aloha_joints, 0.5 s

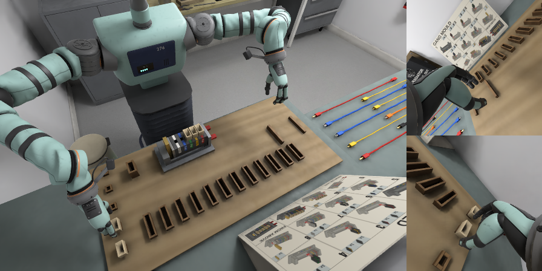R joints 97 78 -87 94 -121 58 -149, 634 -312 65, 0 0 -100, 100 0 0, 35, tips 13 7 104, 12 72 105, 6 36 62. L joints 66 88 -30 121 105 -97 81, 509 299 166, -1 0 -100, -100 0 1, 35, tips 12 -16 104, 18 -63 106, 4 -64 106. Torso joints 169. Camera 864 -145 646, -53 26 -81, 45 89 -1
[1.147, 1.543, -0.518, 2.107, 1.841, -1.697, 1.407, 0.44, 0.012, -0.016, 0.104, 0.018, -0.063, 0.106, 0.004, -0.064, 0.106, 1.691, 1.359, -1.519, 1.635, -2.117, 1.020, -2.593, 0.43, 0.013, 0.007, 0.104, 0.012, 0.072, 0.105, 0.006, 0.036, 0.062, 0.169]

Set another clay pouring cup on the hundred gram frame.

[1.147, 1.543, -0.518, 2.107, 1.841, -1.696, 1.407, 0.44, 0.012, -0.016, 0.104, 0.018, -0.063, 0.106, 0.004, -0.064, 0.106, 1.649, 1.336, -1.524, 1.628, -2.151, 0.980, -2.547, 0.24, 0.013, 0.015, 0.104, 0.012, 0.063, 0.106, 0.006, 0.036, 0.062, 0.169]
